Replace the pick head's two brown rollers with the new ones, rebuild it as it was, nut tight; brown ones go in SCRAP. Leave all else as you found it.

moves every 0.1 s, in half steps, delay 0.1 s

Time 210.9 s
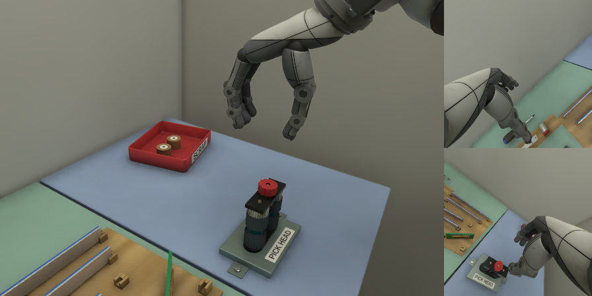C528 R514543350500600500415500553050t513518634i525584635m506584635r489584631e617526344 L415529289500600500574500432104t509510633i525388635m506387635r489387631e430521194

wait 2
R500500497
hold
R501500499
hold
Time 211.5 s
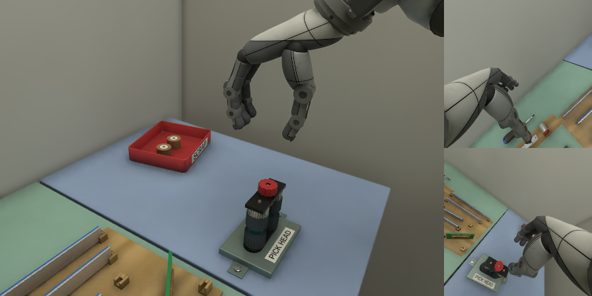C528 R513543350500600500415500553050t513518634i525584635m506584635r489584631e617527344 L415529289500600500574500432104t509510633i525388635m506387635r489387631e430521194

hold
hold
hold
hold
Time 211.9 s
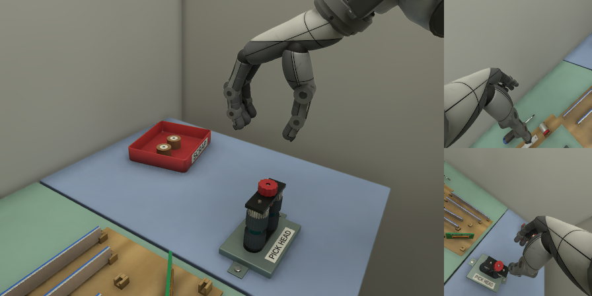C528 R514543350500600500415500553050t513518634i525584635m506584635r489584631e617527344 L415529289500600500574500432104t509510633i525388635m506387635r489387631e430521194

hold
hold
hold
hold
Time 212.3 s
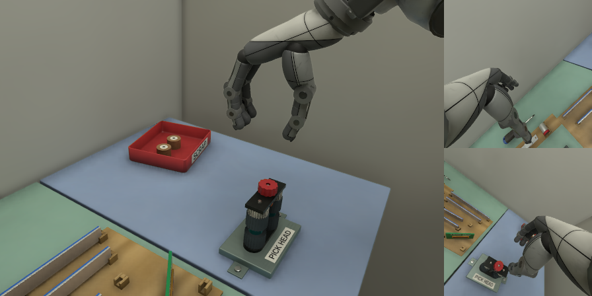C528 R514543350500600500415500553050t513518634i525584635m506584635r489584631e617527344 L415529289500600500574500432104t509510633i525388635m506387635r489387631e430521194

done
